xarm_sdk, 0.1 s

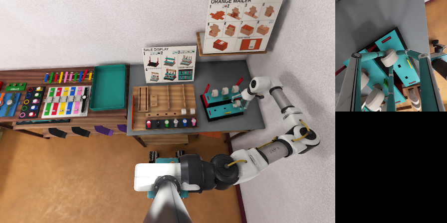R 489 -539 105, 1 1 -100, -65 76 0, 35, tips 0 -23 199, 20 12 199, -21 12 199. Base. Camera 34 -14 1155, 36 0 -93, -2 -100 -1
arm.set_servo_cartesian([488.9, -539.1, 105.5, 179.9, 0.9, -139.1])
arm.set_gripper_position(169)
arm.move_thumb(0.0, -23.5, 198.8)
arm.move_index(20.5, 11.9, 198.9)
arm.move_middle(-20.9, 12.0, 198.8)
base.move(0.0, 0.0, 0.0)

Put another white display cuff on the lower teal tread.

arm.set_servo_cartesian([488.8, -539.8, 101.2, 180.2, 1.2, -139.1])
arm.set_gripper_position(97)
arm.move_thumb(0.0, -14.9, 196.4)
arm.move_index(8.7, 5.1, 195.4)
arm.move_middle(-8.8, 4.4, 194.8)
base.move(0.0, -0.2, 0.0)
